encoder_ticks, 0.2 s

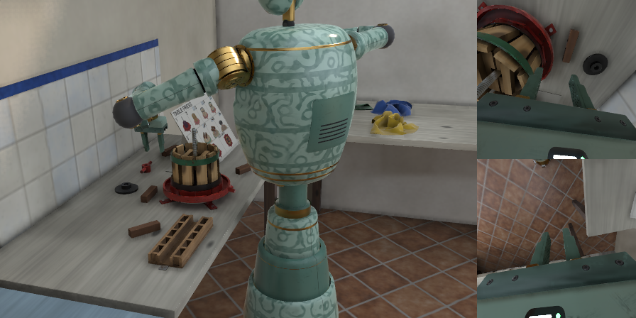R joints 121 85 -120 122 -122 105 -122, 342 -404 329, 0 0 -100, 82 57 0, 23. L joints 51 56 -60 105 100 -99 20, 433 286 201, 6 -11 -99, 80 60 -2, 48. Torso joints 451. Base. Camera -1167 1125 821, 74 -57 -35, -61 -79 -2
3422,3011,679,3432,655,3240,663,23,2626,2687,1362,3246,3181,924,2281,48,451,0,0,2048

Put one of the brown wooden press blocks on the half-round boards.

3421,3010,679,3431,654,3240,663,23,2471,2723,1438,3164,3083,1204,2028,48,451,0,0,2048
